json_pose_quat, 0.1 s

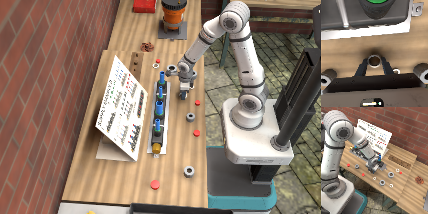R 366 -163 15, 0 0 -100, -5 -100 0, 42. Base. Camera 476 941 1276, 1 -63 -78, -100 -2 1
{"arm": {"position": [0.366, -0.163, 0.015], "rotation": [0.001, -1.000, 0.023, -0.001], "gripper": 0.042}, "base": [0.000, 0.000, 0.000]}

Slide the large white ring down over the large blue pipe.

{"arm": {"position": [0.366, -0.163, 0.028], "gripper": 0.037}}
